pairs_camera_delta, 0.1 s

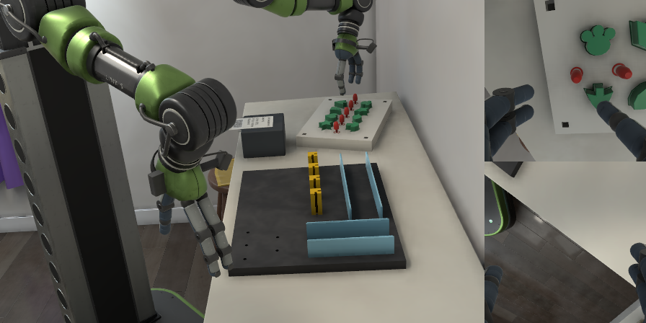R -77 123 894, 10 90 43, 63 28 -73, 126, tips 0 -75 146, 12 74 147, -12 74 147. L 311 -227 1750, 13 86 49, -54 48 -69, 64, tips 0 42 146, 12 -40 147, -12 -40 147. Base. Camera 656, -11 -90 -42

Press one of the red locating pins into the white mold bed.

R: position x=+0 y=+0 z=+0 | L: position x=-4 y=-3 z=+2 rotation rx=-2.2 ry=-18.3 rz=-9.1 grip=+1 thumb thumb_x=+0 thumb_y=+0 thumb_z=+0 index index_x=+0 index_y=+0 index_z=+0 middle middle_x=+0 middle_y=+0 middle_z=+0 | base forward=+0 left=+0 turn_left=+0.0
